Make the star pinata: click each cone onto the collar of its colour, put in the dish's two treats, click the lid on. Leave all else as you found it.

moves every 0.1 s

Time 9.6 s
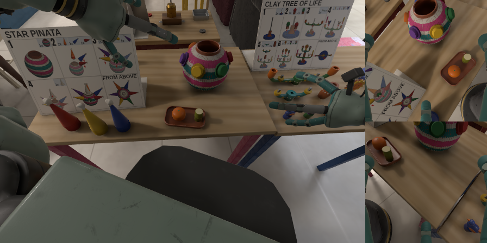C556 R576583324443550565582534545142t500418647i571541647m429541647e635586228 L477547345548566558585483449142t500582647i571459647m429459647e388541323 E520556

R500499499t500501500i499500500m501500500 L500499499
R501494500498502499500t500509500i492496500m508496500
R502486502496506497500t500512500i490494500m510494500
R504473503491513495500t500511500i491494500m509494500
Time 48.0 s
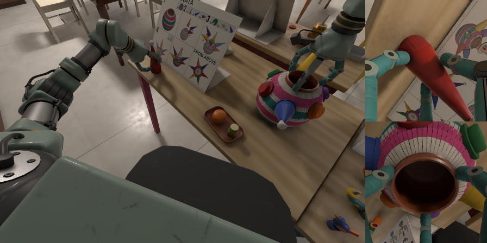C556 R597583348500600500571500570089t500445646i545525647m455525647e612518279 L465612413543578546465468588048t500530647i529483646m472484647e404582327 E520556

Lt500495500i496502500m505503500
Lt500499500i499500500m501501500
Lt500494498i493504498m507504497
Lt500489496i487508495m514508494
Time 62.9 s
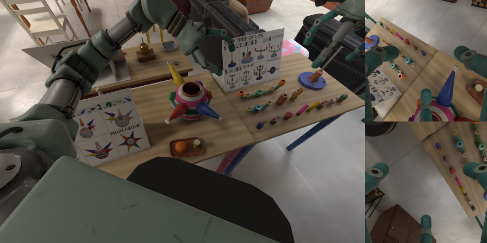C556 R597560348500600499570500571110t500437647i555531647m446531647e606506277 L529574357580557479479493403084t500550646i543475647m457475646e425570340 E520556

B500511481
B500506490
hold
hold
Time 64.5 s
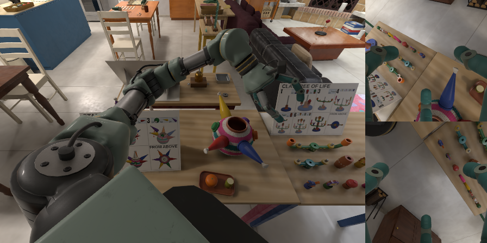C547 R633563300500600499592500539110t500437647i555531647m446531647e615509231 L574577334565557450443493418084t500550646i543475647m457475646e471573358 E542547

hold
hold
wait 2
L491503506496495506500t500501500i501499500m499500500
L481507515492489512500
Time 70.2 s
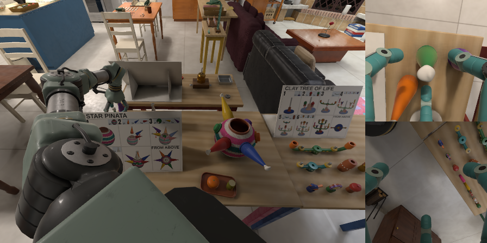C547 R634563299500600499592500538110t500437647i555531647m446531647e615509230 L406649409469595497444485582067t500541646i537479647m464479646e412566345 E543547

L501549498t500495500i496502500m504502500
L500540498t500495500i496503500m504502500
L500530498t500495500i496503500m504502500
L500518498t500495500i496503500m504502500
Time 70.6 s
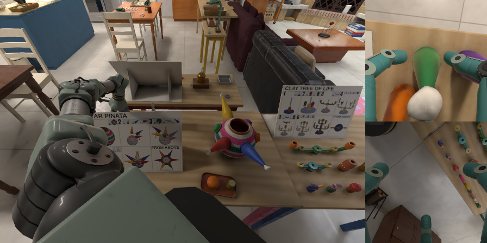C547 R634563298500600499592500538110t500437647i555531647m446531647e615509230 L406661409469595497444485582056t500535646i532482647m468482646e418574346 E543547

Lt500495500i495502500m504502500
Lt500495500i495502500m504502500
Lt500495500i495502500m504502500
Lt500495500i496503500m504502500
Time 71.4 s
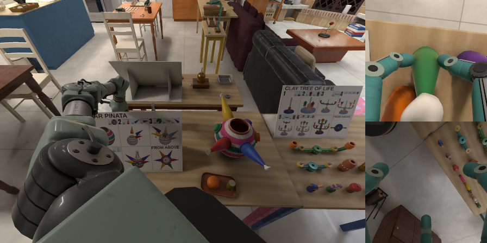C547 R634563299500600499592500538110t500437647i555531647m446531647e615509230 L406663409469595497444485582040t500527647i524486647m474485647e419576347 E543547

Lt500492497i491505496m509506496
Lt500488496i488507495m514508495
Li489507495m513507495
Li489507495
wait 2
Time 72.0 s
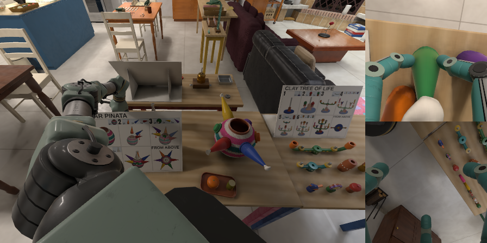C547 R634563299500600499592500538110t500437647i555531647m446531647e615509230 L406663409469595497444485582036t500525646i523487646m476486646e419576346 E543547

L500489498
L500478498
L500464498
L502454498500501499500
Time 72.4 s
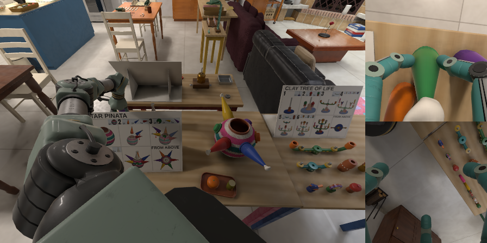C547 R634563298500600499592500538110t500437647i555531647m446531647e615509230 L406657409469595497445485582036t500525646i522487646m476486646e417573346 E543547

L510449499501502494500
L521447500501503489500
L536446502501505481500
L549444502501507474500t500490496i488508495m513507495
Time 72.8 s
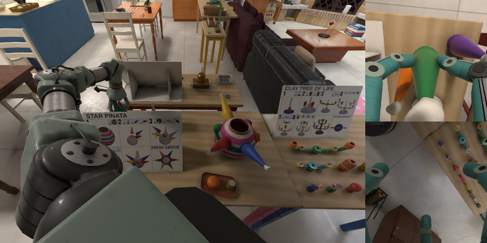C547 R634563299500600499592500538110t500437647i555531647m446531647e615509230 L413642410481598499446490584036t500525646i522487646m476486646e411564344 E543547

L559444501501509469500t500488495i486509493m515508494
L565444497500511467500t500487494i485510492m516509493
L568448489498513467500t500486494i484511492m517510493
L571454481497514468500
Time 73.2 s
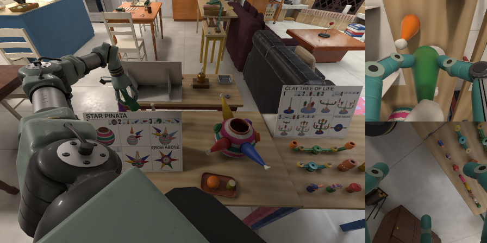C547 R634563299500600499592500538110t500437647i555531647m446531647e615509230 L434626409514599498455508589035t500524646i522487646m477486646e407558342 E543547

L574463474496516470500
L577473471496517471500
L580487473497517474500
L583499477499515476500
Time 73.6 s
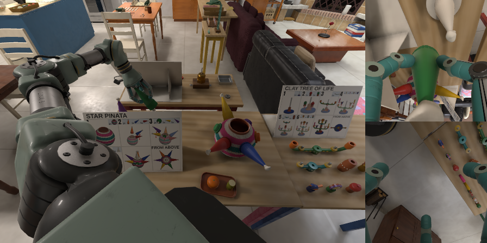C547 R634563299500600499592500538110t500437647i555531647m446531647e615509231 L458618401541591490476521595035t500524646i523487646m477486646e406557341 E543547

L585511482501513479500
L585518484503512480500
L584521484505511479500
L583523481506511479500
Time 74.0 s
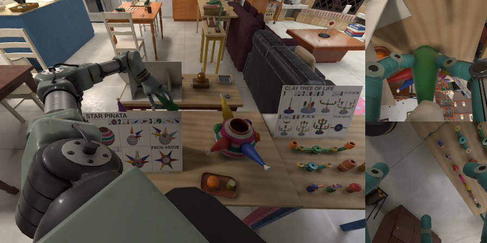C547 R634563299500600499592500538110t500437647i555531647m446531647e615509230 L484624396557581486493522597035t500524646i523487646m477486646e411564345 E543547

L582524479506509480500
L580525477506508482500
L573525478505505486500
L565524479504503489500
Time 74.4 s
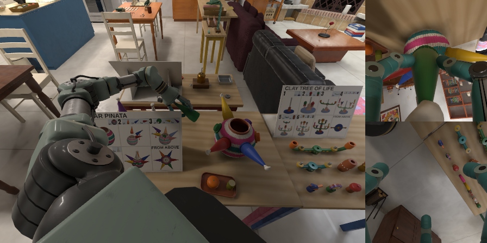C547 R634563299500600499592500538110t500437647i555531647m446531647e615509230 L508631390570570485505516599035t500524646i523487646m477486646e419574347 E543547

L552520482
L539515486501501496500t500491497i489507495m511507495
L524509491
L513504494
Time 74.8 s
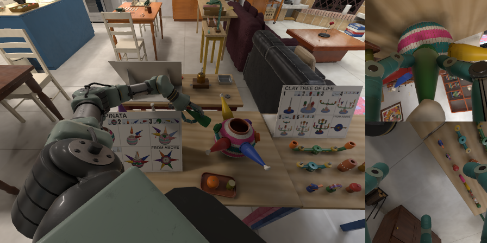C547 R634563299500600499592500538110t500437647i555531647m446531647e615509230 L519636386573567485507515599036t500525646i523487646m477486646e425581348 E543547

hold
hold
hold
hold
L506502497500500498500e507503502
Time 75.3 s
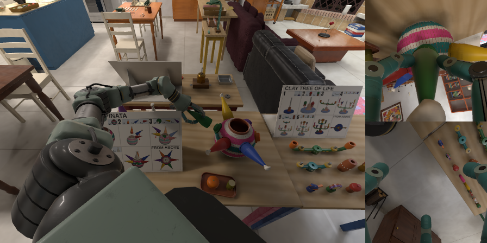C547 R634563299500600499592500538110t500437647i555531647m446531647e615509230 L520637386573567485507515599036t500525646i523487646m477486646e426582348 E543547

L512505495499500495500
L516508494
L518508494499500496500
L517507493
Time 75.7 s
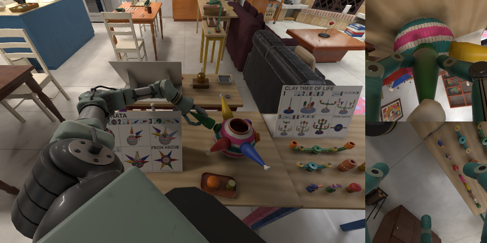C547 R634563299500600499592500538110t500437647i555531647m446531647e615509230 L525639385576563484508516598036t500525646i523487646m477486646e428584348 E543547

L516506493
L514506494
L513505494
L513505494
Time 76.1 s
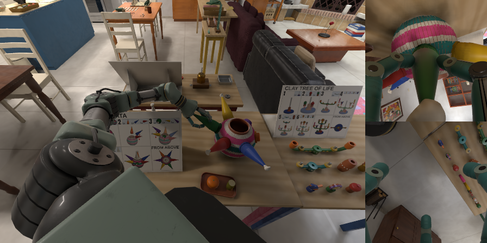C547 R634563299500600499592500538110t500437647i555531647m446531647e615509230 L529642383576563484508516598036t500525646i523487646m477486646e432587349 E543547

L512504495
L509502496
Lt500490496i489508495m512507495
Lt500488495i487509494m514508494
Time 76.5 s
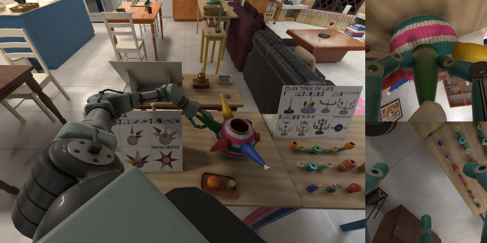C547 R634563299500600500592500538110t500437647i555531647m446531647e615509231 L532642383576563484507516598036t500525646i523487646m477486646e434588349 E543547

Lt500487494i485510493m515509493
Lt500486495i484510493m516510493
hold
Lt500486495
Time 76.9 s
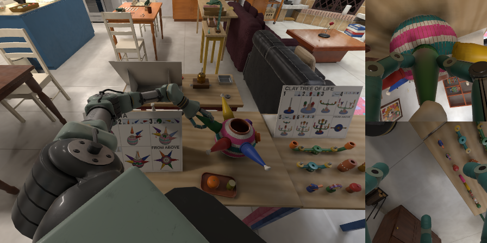C547 R634563299500600499592500538110t500437647i555531647m446531647e615509231 L532642383576563484507516598035t500524646i523488646m477486646e434588349 E543547

hold
Lt500492497i491506496m509506496
Lt500499500i499501500m501501500
L498498498t500501500i501499500m499499500
L490494500t500503500i502499500m498499500
L477488505t500503500i503498500m497498500
L462480510t500508500i506496500m494496500
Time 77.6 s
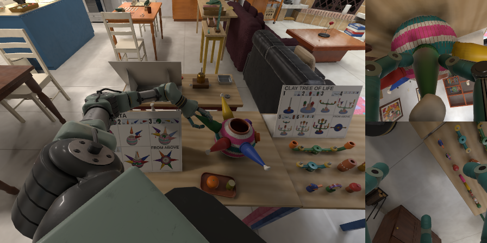C547 R634563299500600499592500538110t500437647i555531647m446531647e615509230 L528641384576563484508516598043t500528647i526486646m474484646e431587349 E543547

L453475513t500516500i513492501m487493501
L452474512500501500500t500522500i519489501m481489501
L463476509502504502500t500525500i523486500m477487500
L482479503504509504500t500525500i524486500m476486500
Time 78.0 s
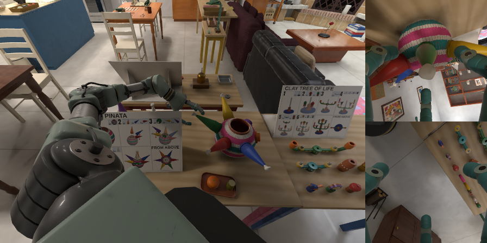C547 R634563299500600500592500538110t500437647i555531647m446531647e615509230 L515634388575564483509515598093t500555647i547473647m452472647e424580348 E543547

L506483495507515507500t500519499m483491499
L530487486510522510500t500511499m491495499
L552487479515529513500
L570484474520537516500
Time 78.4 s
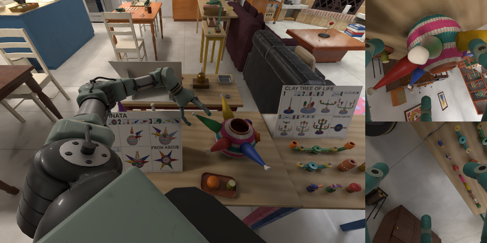C547 R634563299500600499592500538110t500437647i555531647m446531647e615509230 L523631384564573475530507595123t500570646i560466647m440465647e431578351 E543547

L581478472525542518500
L586472473529545520500
L586466474531546523500
L582461476532544525500
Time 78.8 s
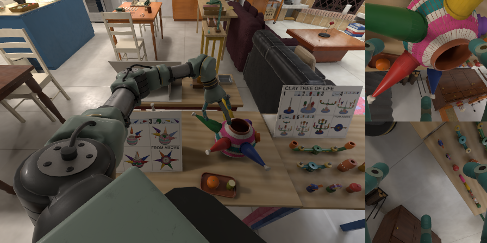C547 R634563298500600499592500538110t500437647i555531647m446531647e615509230 L548624376534591475570493571123t500570646i560466647m440465646e459571359 E543547

L573461479531540526500
L559467482527533524500
L544480486521525520500
L528497490515516514500
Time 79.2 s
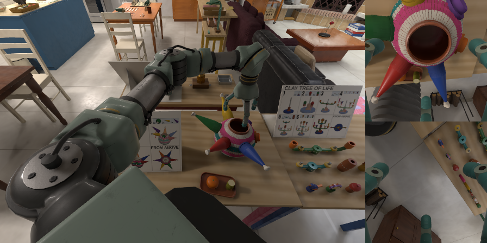C547 R634563298500600499592500538110t500437647i555531647m446531647e614509230 L564616372505600494591498541123t500570646i560466647m440465646e490556357 E543547

L516508494509510509500
L507510497
hold
hold
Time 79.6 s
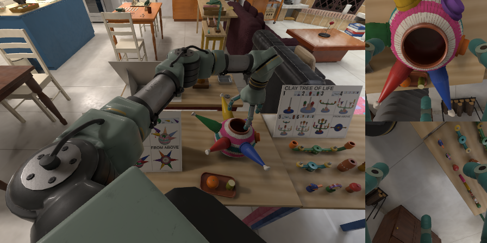C547 R634563298500600500592500538110t500437647i555531647m446531647e614509230 L568619371499600499594501535123t500570646i560466647m440465646e499554354 E543547

L499500499
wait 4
L498499499
hold
hold
L498499499
hold
hold
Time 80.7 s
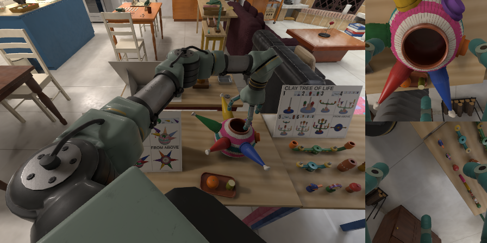C547 R634563298500600500592500538110t500437647i555531647m446531647e614509230 L567619371499600500594501535123t500570646i560466647m440465646e499555354 E543547

L498508499t500491500i496502499m505503500
L497519499
L497533500t500494500i496502500m505503500
L496541500501500499500i495503500m505503500
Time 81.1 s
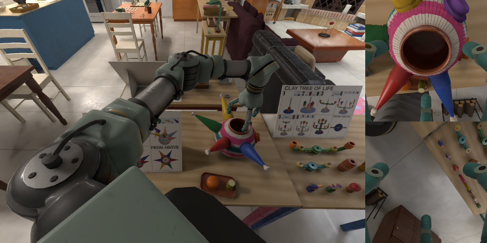C547 R634563298500600500592500538110t500437647i555531647m446531647e614509230 L567625371499600499594501535111t500562646i556468646m445468646e499557354 E543547

L497540500i495503500m505503500
L497533499i495503500m505503500
L498520499t500498500i495503500m505503500
Lt500497500i495503500m505503500
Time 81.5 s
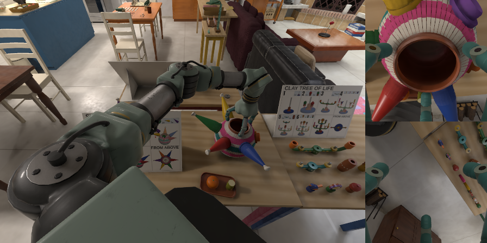C547 R634563298500600499592500538110t500437647i555531647m446531647e614509230 L566635371500600500594500535100t500561646i550471646m451472646e498564353 E543547

Lt500496500i495503500m505503500
Lt500496500i495503500m505503500
Lt500496500i495503500m500500501
Lt500496500i499500500
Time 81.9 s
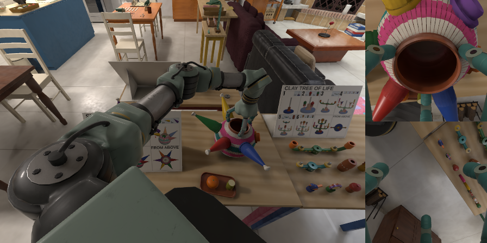C547 R634563298500600500592500538110t500437647i555531647m446531647e614509230 L566636371500600500594500535093t500556646i546474646m452472647e499565353 E543547

Lt500496500
Lt500498500i496502500m504502499
Lt500493500i488507499m512507499
Lt500487500i481512498m519511498
Lt500485499i479512497m520512497
hold
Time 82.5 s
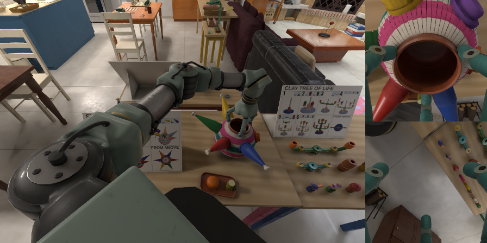C547 R634563298500600500592500538110t500437647i555531647m446531647e614509230 L566636371500600500594500535089t500554646i544474646m454473647e499565353 E543547

L499499499
hold
L499499499500499500500m520511497
L499499499500495500500
L499499499500490500500
L499499499500481500500
L499499499500471500500
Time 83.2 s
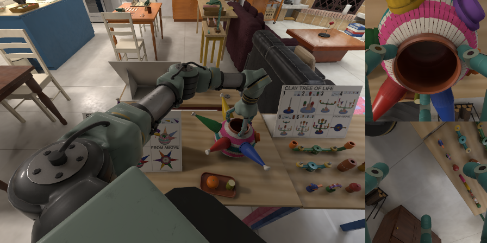C547 R634563298500600500592500538110t500437647i555531647m446531647e614509230 L566636371500600500591500542089t500554646i545477646m456471646e498565353 E543547

L499499499500461500500i478508497m517515497
L499499499500452500500i477506497
L499499498500448500500
L499499499500445500500i477505497m516516498
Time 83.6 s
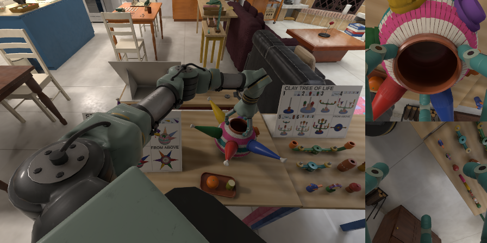C547 R634563298500600499592500538110t500437647i555531647m446531647e614509230 L566636371500600501565500576089t500554646i545477646m455472646e498566353 E543547

L499499498500445500500
L499499499500444500500
L499499498500444500500
L499499499500444500500
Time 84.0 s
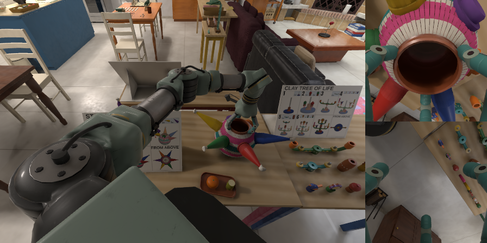C547 R634563298500600500592500538110t500437647i555531647m446531647e614509230 L566636371499600500514500599089t500554646i544476647m454472647e499568352 E543547

L499499499500444500500e504512495
L499499499500444500500
L499499499500444500500
L499499499501444500500
